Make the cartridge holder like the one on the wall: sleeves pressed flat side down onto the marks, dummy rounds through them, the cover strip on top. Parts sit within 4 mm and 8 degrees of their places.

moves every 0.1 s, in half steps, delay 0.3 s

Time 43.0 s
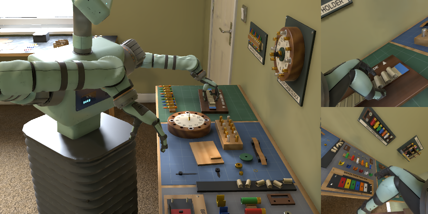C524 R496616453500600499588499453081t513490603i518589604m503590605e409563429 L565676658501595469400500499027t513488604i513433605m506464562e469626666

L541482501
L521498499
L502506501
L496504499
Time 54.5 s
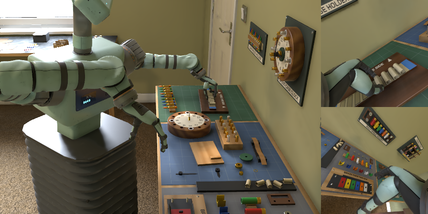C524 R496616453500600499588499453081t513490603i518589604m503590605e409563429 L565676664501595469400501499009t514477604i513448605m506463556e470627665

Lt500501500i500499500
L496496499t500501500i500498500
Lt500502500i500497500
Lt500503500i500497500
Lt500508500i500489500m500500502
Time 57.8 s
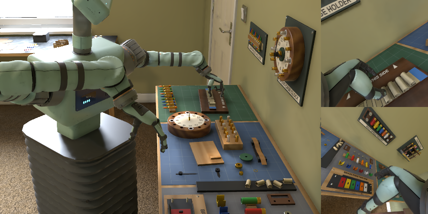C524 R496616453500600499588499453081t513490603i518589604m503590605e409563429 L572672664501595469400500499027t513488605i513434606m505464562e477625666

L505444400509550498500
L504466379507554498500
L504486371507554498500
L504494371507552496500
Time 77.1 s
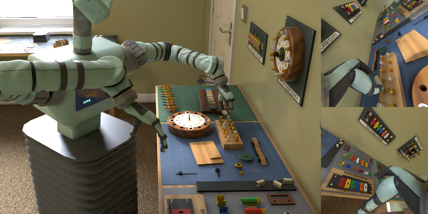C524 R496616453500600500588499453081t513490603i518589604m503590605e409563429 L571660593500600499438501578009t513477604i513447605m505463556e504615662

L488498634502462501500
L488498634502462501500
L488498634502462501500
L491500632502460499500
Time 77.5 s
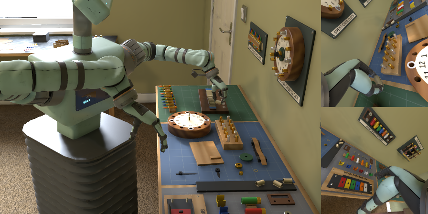C524 R496616453500600500588499453081t513490603i518589604m503590605e409563429 L568661621500600499420501560009t513477604i513447605m505463556e484617668

L491504632502458499500
L488518627502458501500e476516496
L489532615502460501500e485522494
L493546579502468501500
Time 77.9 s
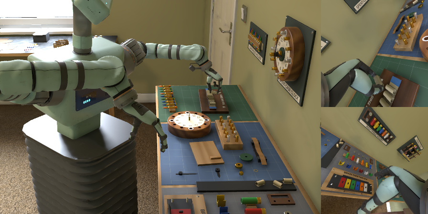C524 R496616453500600499588499453081t513490603i518589604m503590605e409563429 L566661650500600499406500535009t513477604i513447605m505463556e473616669

L493550542502476501500
L495530517502486499500
hold
hold
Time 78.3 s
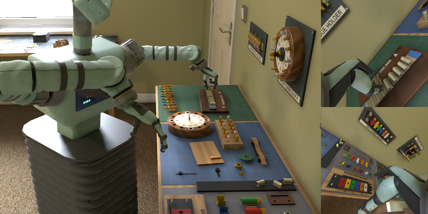C524 R496616453500600499588499453081t513490603i518589604m503590605e409563429 L565668672499600498400500508009t513477604i513447605m505463556e470620668

hold
hold
L498498501
hold
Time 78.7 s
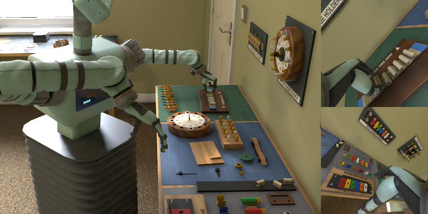C524 R496616453500600499588499453081t513490603i518589604m503590605e409563429 L565672675500600499400500502009t513477604i513447605m505463556e470622667

hold
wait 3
L497496497t501495499
hold
L498496499
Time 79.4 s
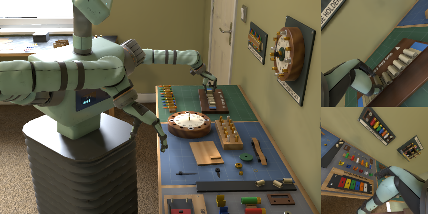C524 R496616453500600499588499453081t513490603i518589604m503590605e409563429 L565672675500600499400500501009t513477604i513447605m505463556e470623667

hold
hold
L502502501
L506508502502498501500
L504510501
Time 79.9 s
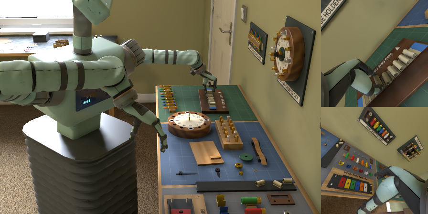C524 R496616453500600499588499453081t513490603i518589604m503590605e409563429 L565672675500600499400500502009t513477605i513447605m505463556e470622667

L499510502
L498506501
hold
L496498499
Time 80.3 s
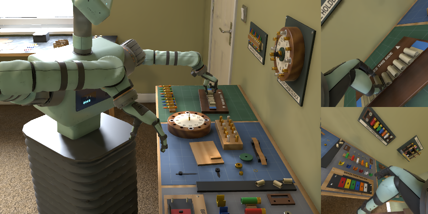C524 R496616453500600499588499453081t513490603i518589604m503590605e409563429 L566675675499600500400499501009t513477605i513447605m505463556e471623667

hold
hold
hold
Lt500497499i500502499
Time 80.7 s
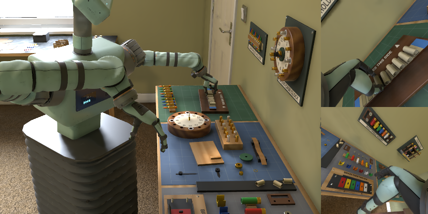C524 R496616453500600499588499453081t513490603i518589604m503590605e409563429 L566676675500600500400500501009t513477605i513447605m505463556e471624667

Lt501500500i500501500
Lt500501500i500499500
Lt500502500i500498500
Lt500502500i500498500
Lt500503500i500497500
Lt500508500i500491500m500500502
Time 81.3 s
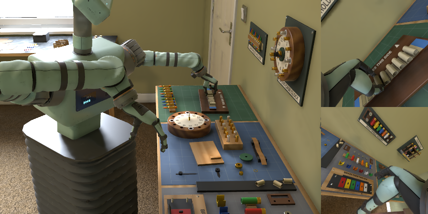C524 R496616453500600499588499453081t513490603i518589604m503590605e409563429 L566676675500600500400500501011t513478605i513446605m505463556e471624667

Lt500508500i500490500m500500504
Li500492500m500500505
Lm500500504
hold
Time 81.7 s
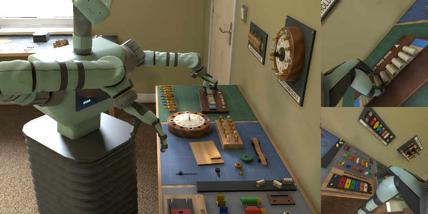C524 R496616453500600499588499453081t513490603i518589604m503590605e409563429 L566676675500600500400500501019t513483605i513440605m505463557e471624667

Lm500500502
hold
L496496499
hold
L496496501
L496490501
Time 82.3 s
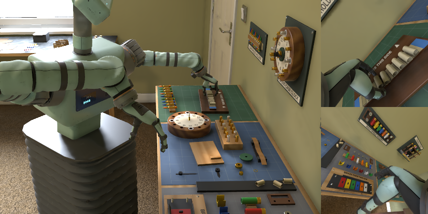C524 R496616453500600499588499453081t513490603i518589604m503590605e409563429 L566676675500600500400500501026t513488605i513434605m505464562e471624667

L496480499
L511472499
L536472497
L540484498
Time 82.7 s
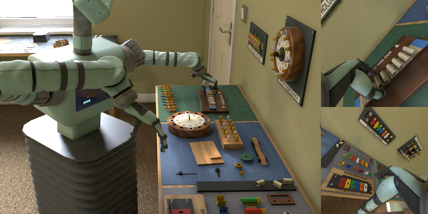C524 R496616453500600499588499453081t513490603i518589604m503590605e409563429 L566675675500600500400500501026t513488605i513434605m505464563e471624667

L519498499
L502504499
L496502499
L496502501
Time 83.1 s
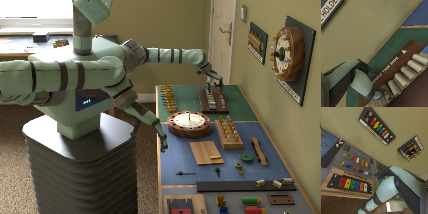C524 R496616453500600499588499453081t513490603i518589604m503590605e409563429 L572671675499600500400499501026t513488605i513434605m505464563e477621667

L498502499
L498502499
hold
hold
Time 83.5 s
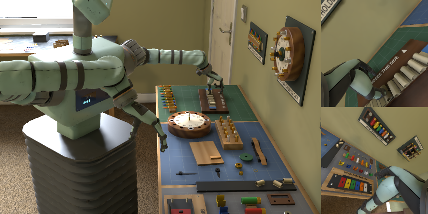C524 R496616453501600499588499453081t513490603i518589604m503590605e409563429 L572673675500600500400500501026t513488605i513434605m505464563e477622667

hold
L498496501
L496490499498502499500
L485482494484506500500
L472476488469508500500
L463484484461510500500
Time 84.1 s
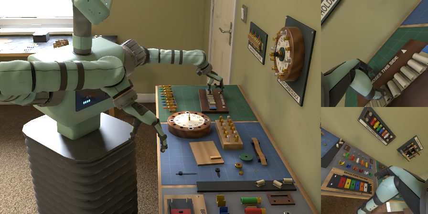C524 R496616453500600499588499453081t513490603i518589604m503590605e409563429 L572672674499600500400499501026t513488604i513434605m505464563e477622667

L463498484460512502500
L478500490475508501500
hold
L499498498
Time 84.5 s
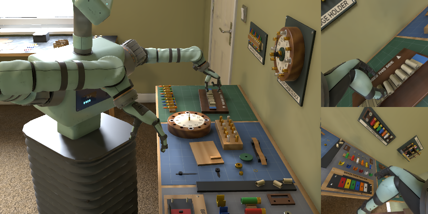C524 R496616453500600499588499453081t513490603i518589604m503590605e409563429 L567669672498598480400500507026t513488604i513434605m505464563e474623667

hold
hold
hold
hold
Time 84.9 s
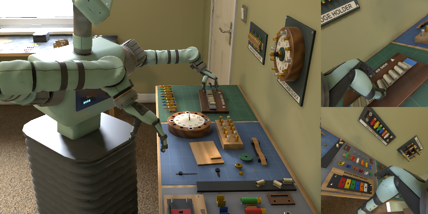C524 R496616453500600499588499453081t513490603i518589604m503590605e409563429 L565670670497595470401500510026t513488604i513434605m505464563e474625666

hold
L498512501498500499500t500495500i500505500
L498526501
L498522501500498500500t500495500i500505500
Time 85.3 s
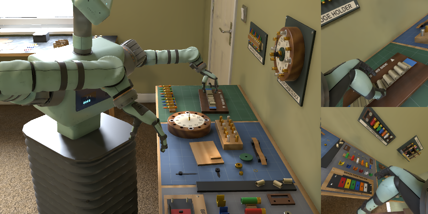C524 R496616453500600499588499453081t513490603i518589604m503590605e409563429 L565670670497595470401500510026t513488604i513434605m505464563e474625666

L498512501t500496500i500505500
L496504499t500496500i500505500
Lt500496500i500505500
Lt499496500i499505500
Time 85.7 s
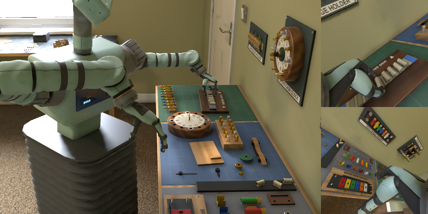C524 R496616453500600499588499453081t513490603i518589604m503590605e409563429 L565675670497595469400500509018t513483605i513440605m505464563e474628665

Lt499495500i499500500
Lt500495500
L498494501t500498499i501505499
L498484501t501494498i502510498m500500498
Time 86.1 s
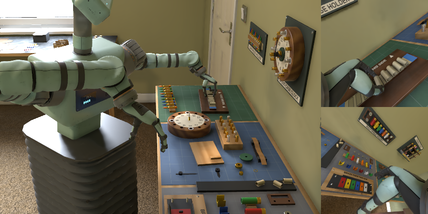C524 R496616453500600499588499453081t513490603i518589604m503590605e409563429 L565675670497595469400500509013t513479605i512443606m505464563e474628665

L498476499i501510498m500500497
L501480496500492500500t501493498
L504490495500484500500m500500497
L502494494i501505499m500500497
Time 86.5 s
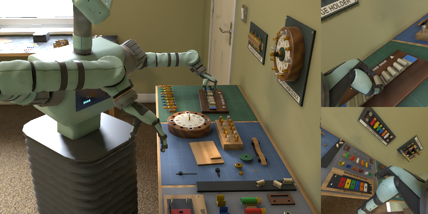C524 R496616453500600499588499453081t513490603i518589604m503590605e409563429 L565674670497595469400500509008t513476604i513446605m505464562e474627665

L499496498499496498500t500494499i501506499
Lm500500497
L498498499500500500500i501507498
Lm500500497
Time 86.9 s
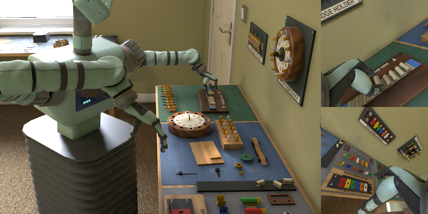C524 R496616453500600499588499453081t513490603i518589604m503590605e409563429 L566672669499595469400500502008t513476604i513447605m506463558e473625666

hold
hold
L498502501500498500500t501493499i500505499m500499498
L499510504500496500500
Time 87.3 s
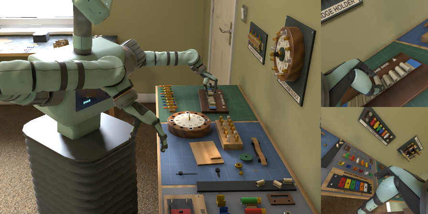C524 R496616453500600499588499453081t513490603i518589604m503590605e409563429 L566672669499595469400500502008t513477604i513448605m506463555e473626666

L499512502
L498510499
L498506499
L498502499
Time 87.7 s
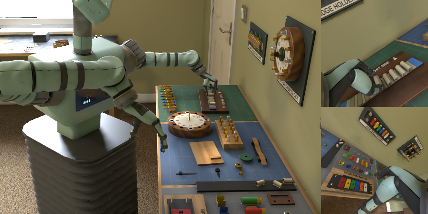C524 R496616453500600499588499453081t513490603i518589604m503590605e409563429 L566674670500595469400500500009t513476604i513447605m506462553e473626666

hold
hold
Lt501495499i501505499
Lt500498500i500502500
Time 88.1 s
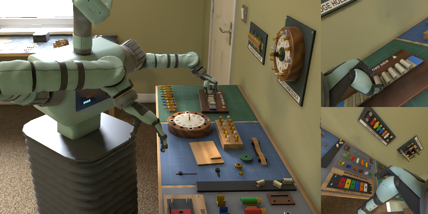C524 R496616453500600499588499453081t513490603i518589604m503590605e409563429 L566676670500595469400500500009t513476605i513447605m506462553e473628665

Lt500501500i500499500
Lt500501500
Lt500502500i500498500
Lt500502500i500498500
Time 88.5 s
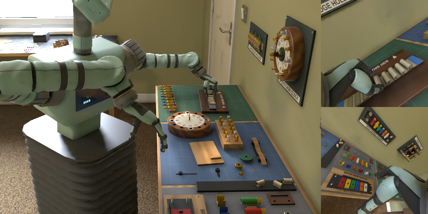C524 R496616453500600499588499453081t513490603i518589604m503590605e409563429 L566676670500595469400500500010t513477605i513446606m506462553e473628665

Lt500506500i500494500m500500502
Lt500510500i500489500m500501505
Lt500508500m500502506
Lm500501506
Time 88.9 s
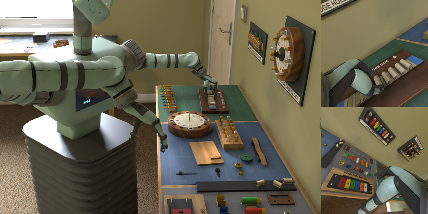C524 R496616453500600499588499453081t513490603i518589604m503590605e409563429 L566676670500595469400500500013t513479605i513444606m506462553e473628665

Lm500500505
hold
hold
hold
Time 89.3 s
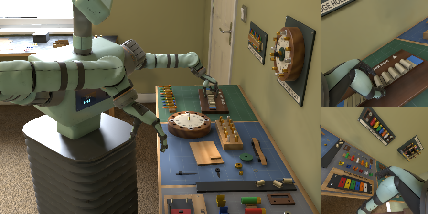C524 R496616453500600499588499453081t513490603i518589604m503590605e409563429 L566676670500595469400500500026t513487605i513434606m506464559e473628665

L496496501
Lm500500501
L496494499
L496484499
L502476501
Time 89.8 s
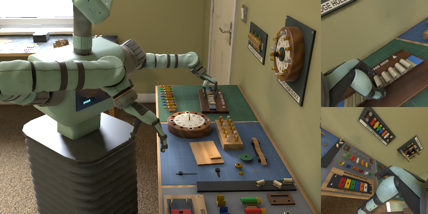C524 R496616453500600499588499453081t513490603i518589604m503590605e409563429 L566676670500595469400500500027t513488605i513433606m506464562e473628665

L523472498
L542474499
L531490500
L509504498
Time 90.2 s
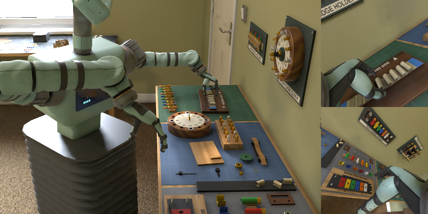C524 R496616453501600499588499453081t513490603i518589604m503590605e409563429 L568672670500595469400500500027t513488605i513433606m506464562e475625666

L498506499
L496502499
L496502499
hold
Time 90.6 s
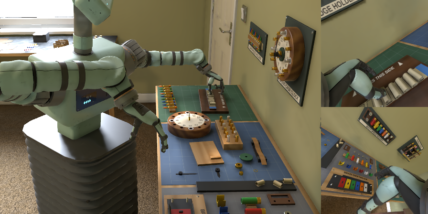C524 R496616453500600499588499453081t513490603i518589604m503590605e409563429 L572672669500595469400500500027t513488605i513433606m506464563e479625666

L498504499
hold
hold
L498498501
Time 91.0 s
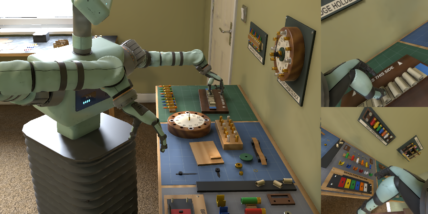C524 R496616453501600499588499453081t513490603i518589604m503590605e409563429 L572672669500595469400500500026t513488605i513433606m506464563e479626666

L498488499501498498500
L500460492
L504434478500496500500
L513432445500494500500
L525444409500492500500e511468507
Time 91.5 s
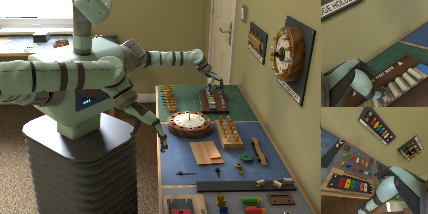C524 R496616453500600499588499453081t513490603i518589604m503590605e409563429 L573671669500595469400500499027t513488605i513433606m506464563e479623667

L534466391500492500500e526476503
L537486386500492500500e539474500
L536494383498492499500
L536494383499492498500
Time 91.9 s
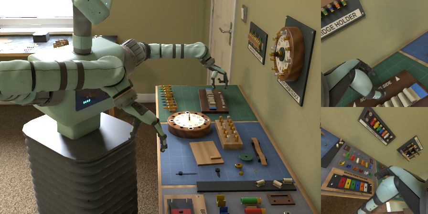C524 R495616453501600499588499453081t513490603i518589604m503590605e409563429 L576659657501595470400499495027t513488605i513433606m506464563e479617668

L534496383499492498500
L532494382498492499500
L528494381498492499500
L526496381498492499500
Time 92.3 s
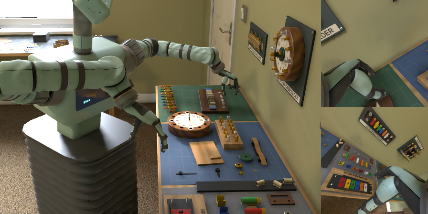C524 R496616453500600499588499453081t513490603i518589604m503590605e409563429 L585658631503595470401500489027t513488605i513433606m506464563e490611667

L520496379498492499500
Re500500500 L517494378500492500500e592478444
Re500500500 L512494379500490500500e588492437
L509494382498490499500e579528432
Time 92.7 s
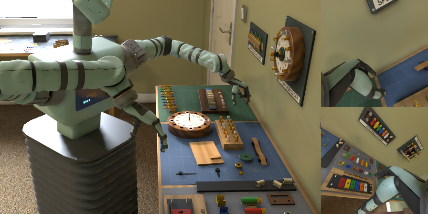C524 R496616453500600499588499453081t513490603i518589604m503590605e409563429 L592658605505595470401500483027t513488605i513433606m506464563e509607661

L505494381498492499500e570564424
L499496375498492499500
L493494374498492499500
L491494373498494499500
